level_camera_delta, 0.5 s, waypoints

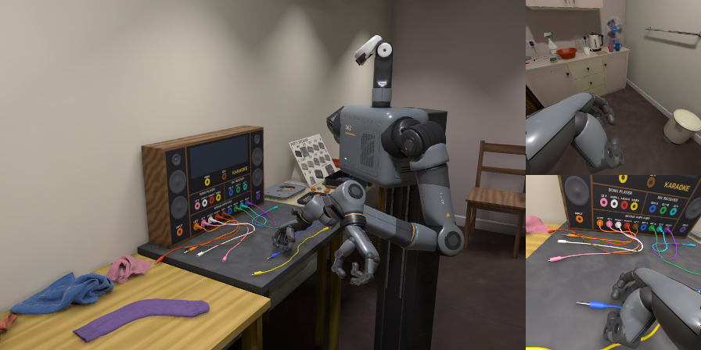R 63 678 1499, -31 89 -33, -54 12 83, 10, tips 17 28 108, 26 65 109, 6 44 76, -13 40 67. L 195 492 901, -46 84 -30, -70 -13 70, 10, tips 18 -28 107, 26 -64 109, 6 -44 75, -13 -40 67. Base. Camera 702, 0 25 97, 100 1 0

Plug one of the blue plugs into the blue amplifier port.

R487508494500499500501t500499500i500500501m500500500r500500500 L500500500500500500499t500500500i500500500m500500501r500500500 B500500500
